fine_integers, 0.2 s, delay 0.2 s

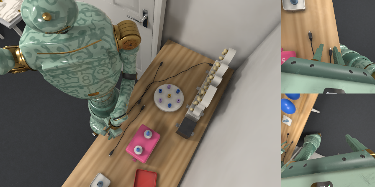R 470 -541 469, 0 0 -100, 0 -100 0, 110. L 356 16 86, 18 -47 -86, -93 -37 1, 32. Base. Camera 592 171 1102, -40 9 -91, 25 97 -2
47006,-54097,46939,31396,-17,-41,11000,35607,1632,8600,22943,-15537,6181,3178,0,0,0

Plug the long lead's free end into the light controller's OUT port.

46974,-54362,46836,31413,-15,-43,11000,35570,1452,8603,22962,-15527,6196,3178,-1278,-5238,1736
